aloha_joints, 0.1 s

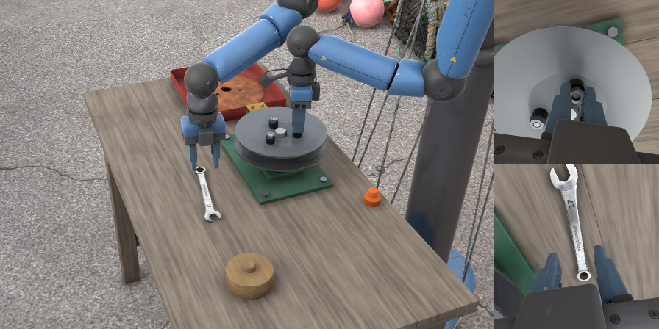R joints -21 38 40 0 -77 -59, 597 -14 99, 0 0 -100, 99 -16 0, 42. L joints -41 1 104 0 -104 -162, 350 -18 146, 0 0 -100, 39 92 0, 16. Torso joints 805. Base. Camera 980 1178 994, -31 -75 -58, -93 38 1
[-0.709, 0.009, 1.808, 0.003, -1.819, -2.829, 0.17, -0.371, 0.662, 0.692, -0.001, -1.351, -1.038, 0.44, 0.805, 0.000, 0.000, 0.000]

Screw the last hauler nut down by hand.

[-0.708, 0.011, 1.806, 0.003, -1.818, -2.927, 0.29, -0.372, 0.664, 0.689, -0.001, -1.350, -1.037, 0.44, 0.805, 0.000, 0.000, 0.000]
